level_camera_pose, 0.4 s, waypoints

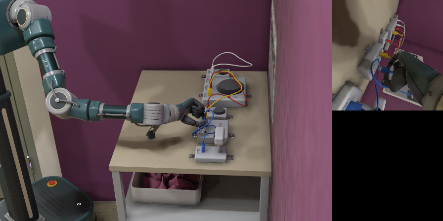R 79 1100 1635, 90 43 -12, 15 -2 99, 6, tips 19 32 106, 19 61 108, 7 45 63, -10 43 55, -22 43 50. Base. Camera 1981, -3 54 84, 100 6 0
R520775659590543488515498599006t500500500i500500500m500500500r500500500l500500500 B500500500

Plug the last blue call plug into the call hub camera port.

R519778659591541490515489598000t500510495i501490495m500500499
